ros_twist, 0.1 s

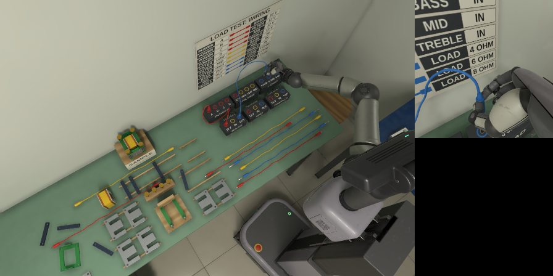R 658 -374 155, 67 39 -63, 46 -88 -5, 1, tips 16 29 91, 15 48 92, 5 37 53, -8 36 47. Base. Camera 232 446 1329, 28 -28 -92, -69 -72 1

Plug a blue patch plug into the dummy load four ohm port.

twist: {linear: {x: 0.002, y: 0.001, z: -0.075}, angular: {x: 0.00, y: 0.00, z: 0.00}}
gripper: {position: 0.000}
thumb: {thumb_x: 0.000, thumb_y: 0.000, thumb_z: 0.000}
index: {index_x: 0.000, index_y: 0.000, index_z: 0.000}
middle: {middle_x: 0.000, middle_y: 0.000, middle_z: 0.000}
ring: {ring_x: 0.000, ring_y: 0.000, ring_z: 0.000}
cmd_vel: {linear: {x: 0.000, y: 0.000}, angular: {z: 0.00}}
